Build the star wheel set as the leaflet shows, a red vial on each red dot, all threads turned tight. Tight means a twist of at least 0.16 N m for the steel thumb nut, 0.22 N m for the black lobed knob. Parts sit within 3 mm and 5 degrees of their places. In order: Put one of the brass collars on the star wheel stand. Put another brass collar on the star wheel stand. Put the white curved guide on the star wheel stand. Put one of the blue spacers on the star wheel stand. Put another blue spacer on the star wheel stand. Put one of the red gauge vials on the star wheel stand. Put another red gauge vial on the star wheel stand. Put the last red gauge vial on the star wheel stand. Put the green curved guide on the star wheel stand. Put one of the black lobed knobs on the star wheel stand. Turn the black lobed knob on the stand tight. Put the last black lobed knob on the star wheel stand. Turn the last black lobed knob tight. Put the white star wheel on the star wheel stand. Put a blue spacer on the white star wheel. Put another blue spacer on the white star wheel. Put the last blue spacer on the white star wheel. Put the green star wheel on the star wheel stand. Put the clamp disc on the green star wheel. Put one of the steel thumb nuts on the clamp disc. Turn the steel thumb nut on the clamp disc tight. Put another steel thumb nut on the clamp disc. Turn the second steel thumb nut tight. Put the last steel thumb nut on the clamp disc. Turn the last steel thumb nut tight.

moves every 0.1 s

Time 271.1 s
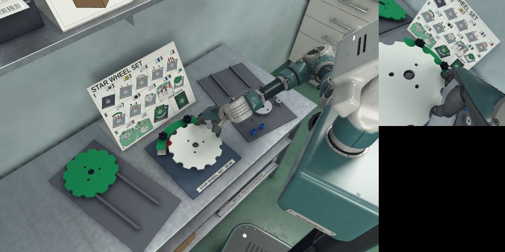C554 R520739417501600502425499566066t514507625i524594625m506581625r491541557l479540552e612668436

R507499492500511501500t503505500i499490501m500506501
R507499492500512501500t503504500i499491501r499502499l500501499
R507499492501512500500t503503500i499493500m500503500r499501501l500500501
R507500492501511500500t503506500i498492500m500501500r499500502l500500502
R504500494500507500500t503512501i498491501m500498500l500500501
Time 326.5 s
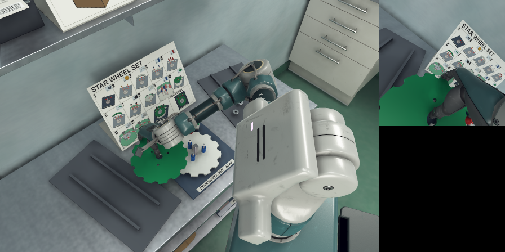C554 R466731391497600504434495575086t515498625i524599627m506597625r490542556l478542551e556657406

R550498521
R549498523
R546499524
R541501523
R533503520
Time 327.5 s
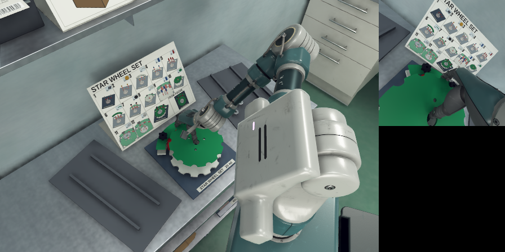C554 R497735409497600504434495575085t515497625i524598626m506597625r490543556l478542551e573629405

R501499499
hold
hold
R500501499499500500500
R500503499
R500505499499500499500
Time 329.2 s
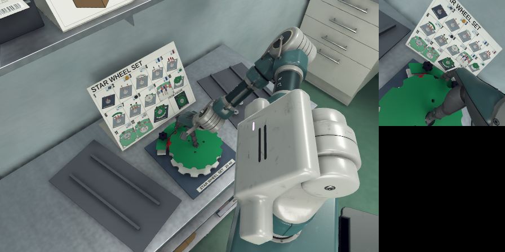C554 R497738409498600502434497575090t514495625i524601626m506600625r490543556l478542551e572631405

Rm500501500
Ri500499500
R500497499t501499500
R500491499i500501500
R508488501500498500500t501501500i500501499m500499500
R520490506500496499500t500501500i500503499m500501500r500499502l500499502
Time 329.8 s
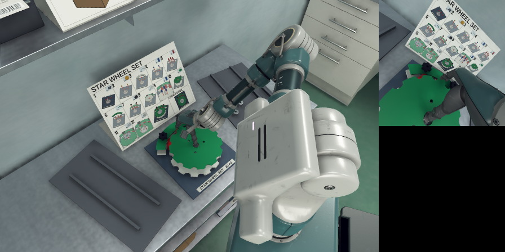C554 R498735410498600502433497575090t515494625i523597627m506600625r490543556l478542551e573628405

R531495510500493499500t500499500i500504499r500497504l500499503
R537497513500492500500r500498506l501498505
R538498513500492499500t500498500r500499503l501499503
R535499512499492499500i500502499r500500502l501498503
R527502508499494499500r500500502l501498503
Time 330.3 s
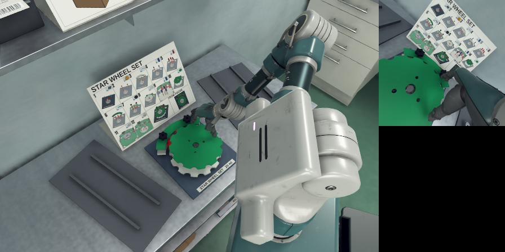C554 R516734416499600502424498565093t515493624i523600626m506601625r490540562l479540556e579615400

R516504504
R507504501500499500500r500500502l500500502
R502502500500499500500r500500502
Rr500500502
Rl500501501
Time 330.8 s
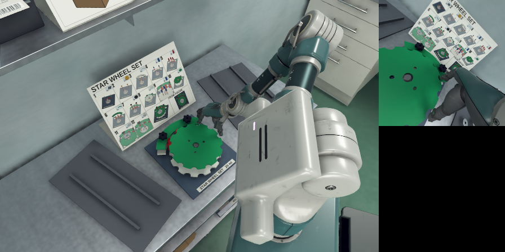C554 R520736418499600501421499562092t515492624i523597627m506601625r490540566l478539559e581615400

Rr500500501
hold
hold
R498499500
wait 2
R499500499
hold
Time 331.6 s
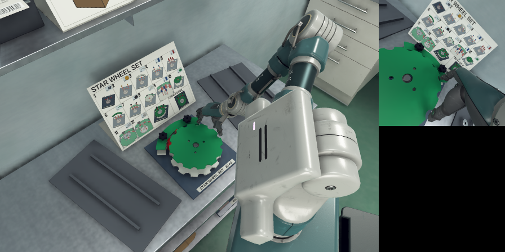C554 R520736418499600501422499562092t515492624i523597627m506601625r490540566l478539560e580615400

hold
R500502499
R500505499
R500508499
R500510499
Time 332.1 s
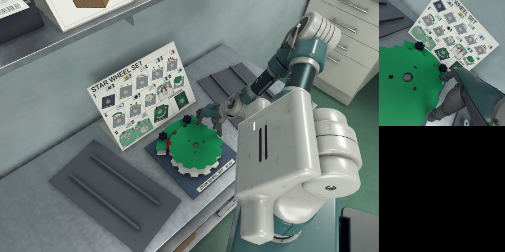C554 R520738418499600501421499562092t515492624i523597627m506601625r490540566l478539560e580617400

R500508499501500499500
R500505499
Ri501505498
Ri501506498
hold
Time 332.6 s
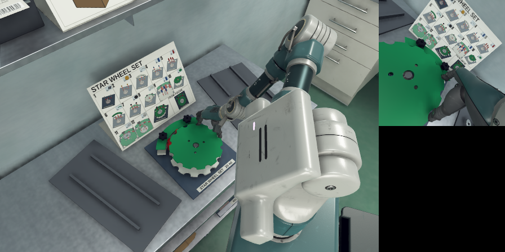C554 R520741418500600502421499562092t515492624i524598627m506601625r490540566l478539560e579619401

Rt500506500i500501498m500494500
Rt500511500i500495499m500489500
Ri500492499m500495500
Rt500498500i500497500m500495500
Rt500504501m500498500
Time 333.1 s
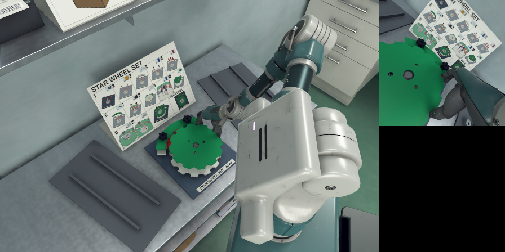C554 R520741418500600502421499562080t515498624i524595625m506592625r490540566l478539560e579619401

Rt500516501i500494501m500493500r500500497l500500498
Rt501527500i499489501m500490499l501500497
Rt501525499i499486501m500490499r500500497
Rt502524498i498481501m500491499r500500497l501501497
Rt503521498i498479501r500500497
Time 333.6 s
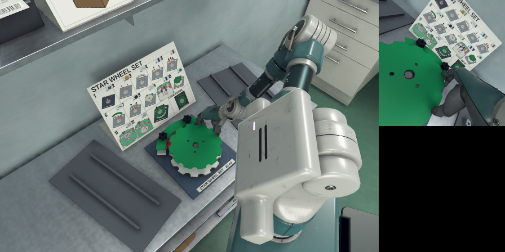C554 R520741418500600502421499562067t514506625i524598625m506579624r490540562l479540556e579619401

Rt503516499i499484501m500499500r500500497l500500498
Rt503512500i499487501m500503501r500500497l500500498
Rt503508500i499489501m500506501l500500498
R501499498500502501500t502504500i498491501m500507501r500501498l500501498
R503499496500505501500t502503500i498492501m500506500
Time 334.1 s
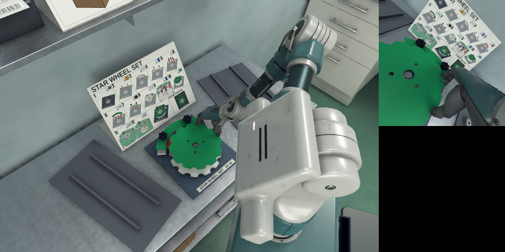C554 R520741418499600502423498563073t515503625i524597625m506585625r490541558l479541553e579619401

R505499494500508500500t502503500i499493501r499502500
R506500494500509500500t502503500i499495501m500502500r500501502l500500501
R505500494500509500500t502506501i499492501m501500500l500499502
R505499494500509500500t501508501i499491501m500498500r500500501l500500501
R505499493500509500500t501511501r500501498l500500499
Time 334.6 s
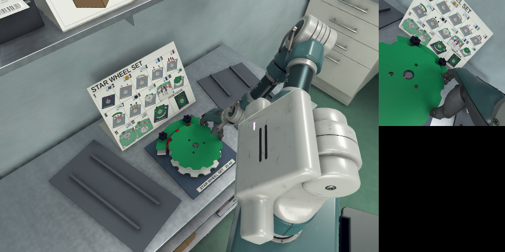C554 R523741415500600501434499575074t515501625i523595625m506586625r490542559l478541554e579619401

R505499493500509500500t501516500i499489500m500496499l500501498
R503500494500507500500t502520500i499487501m500495499
R502499496500504500500t502518500r499500498
Rt502512500i500489501m500499500l500501499
R500499499t503507500i499490501m500502501r500501499
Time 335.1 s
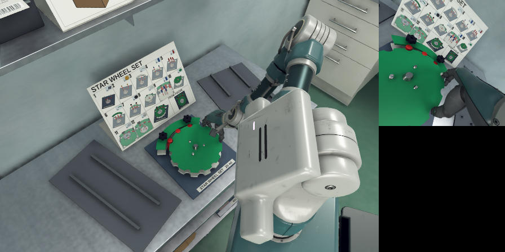C554 R524741413500600501440499580070t514505625i524597625m506582624r490542556l478542551e579619401

Rt503505500i499491501m500504501
R500501499t503503500i499492501m500505501r500500501l501499501
R500504499t502503500i499493501r500499502l501499502
R499507499t502503500i499494501r500498503l501498503
R499509498m500502500r500499504l501499503
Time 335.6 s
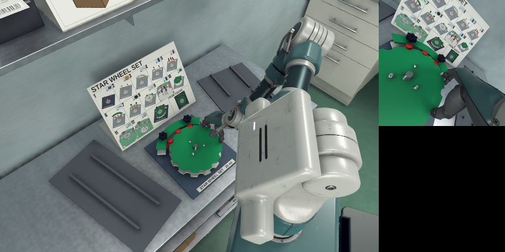C554 R524743414500600501440499580074t515502624i524596625m506587626r490542559l479540554e578621402

R500509498t502503501r500499503l501499503
R500508498m500501500r500499502
R499505499t502506501i500492501m500499500l500500501
Rt502510500i500490501m500496499r500500499l500500499
Rt503518500i499486501m500492499r500501498
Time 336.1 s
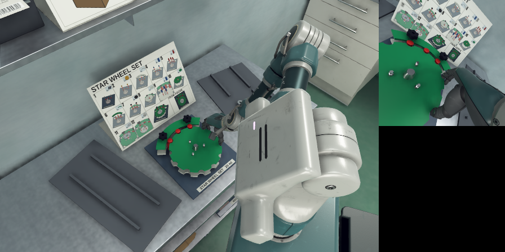C554 R524746414500600501440499580073t515502624i524595625m506586625r490541561l479540555e577624403

R500499498t503526498i499482500m500490498r500501497l500501498
Rt503520500i499486501m500495500l500501498
Rt502509500i499493501m500501500r500500499l500500499
Rt500498500i500499501m500505501r500500502l500499501
Rt500497500i500499500m500505500
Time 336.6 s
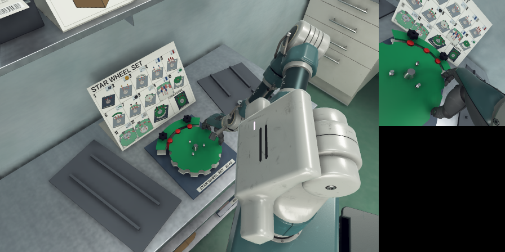C554 R524746413500600501440499580072t514503624i524598625m506582625r490541560l478540554e577624403

Rt500497500i500500501m500505500r500500501
Rt501497500i500501500m500504500
Rt501497500i500502500m500503500
Rt501492500i500505500m500512500r500500502l501500502
Rt500494500m500513500
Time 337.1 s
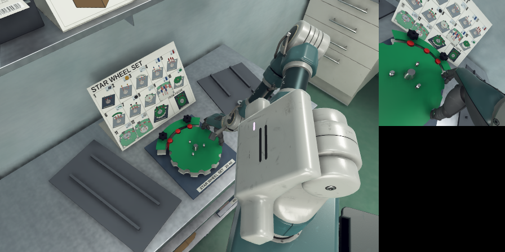C554 R524746413500600501440499580088t515495624i524603625m506593625r490541561l479540556e577624403

Rt500496500l500500502
Ri500498500m500504500r500500502l500500502
R500495499i500498500
R500488499r500500502l500500502
R500479499i500505498
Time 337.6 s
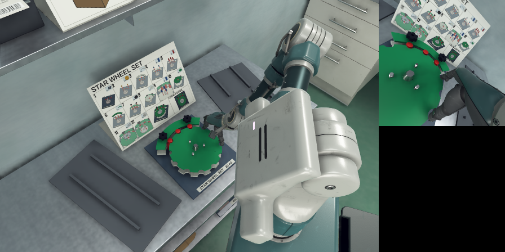C554 R524743413500600501440499580090t514493624i523597627m506600625r490541564l478539559e578622402

R500473499i500504498r500499501
R500473499r500499501
R500480499500499500500
R500489499r500500501
hold
